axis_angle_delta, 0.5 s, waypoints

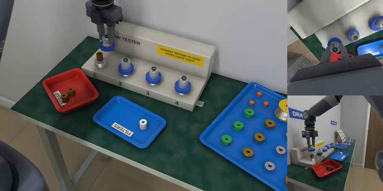R 628 88 140, 1 1 -100, -7 -100 -1, 30. Base. Camera -19 -460 722, 60 37 -71, 53 -85 0

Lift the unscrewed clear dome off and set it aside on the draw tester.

position: 2.2 -2.1 -5.7; rotation: -0.10 0.13 -0.99 2.1; gripper: 2.8
base: 0.0 0.0 0.0
